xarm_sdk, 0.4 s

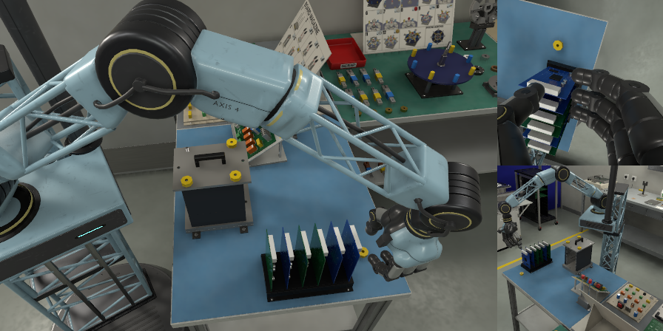R 520 675 204, -17 3 -98, 96 -23 -18, 39, tips 0 -65 176, 30 -3 169, 0 -2 169, -30 -3 168. Base. Camera 707 255 928, -59 31 -75, 50 86 -4
arm.set_servo_cartesian([520.0, 675.3, 203.7, -169.8, 0.4, 76.3])
arm.set_gripper_position(218)
arm.move_thumb(0.0, -64.7, 175.8)
arm.move_index(30.3, -2.5, 168.5)
arm.move_middle(0.0, -2.3, 168.7)
arm.move_ring(-30.3, -2.5, 168.4)
base.move(0.0, 0.0, 0.0)

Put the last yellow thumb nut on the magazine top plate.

arm.set_servo_cartesian([497.0, 750.2, 138.2, -169.3, 0.2, 109.4])
arm.set_gripper_position(217)
arm.move_thumb(0.0, -64.8, 175.7)
arm.move_index(30.3, -2.3, 168.4)
arm.move_middle(0.0, -2.6, 168.8)
arm.move_ring(-30.3, -2.3, 168.3)
base.move(0.2, 0.0, 0.0)
